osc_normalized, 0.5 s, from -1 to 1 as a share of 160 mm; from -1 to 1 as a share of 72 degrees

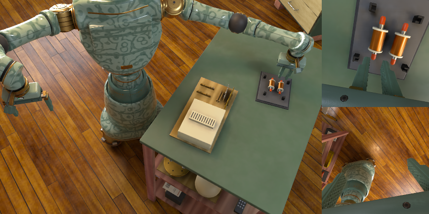R 522 -355 1150, 0 0 -100, 0 -100 0, 110. L 407 717 955, 2 0 -100, -49 -87 -1, 21. Base. Camera 1148 -26 2014, -54 11 -84, 19 98 1

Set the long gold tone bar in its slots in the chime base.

[0.000, 0.000, 0.000, 0.000, 0.000, 0.000, -1.00, 0.079, -0.566, 0.068, 0.001, 0.006, -0.038, 0.62, 0.000, 0.000, 0.000]
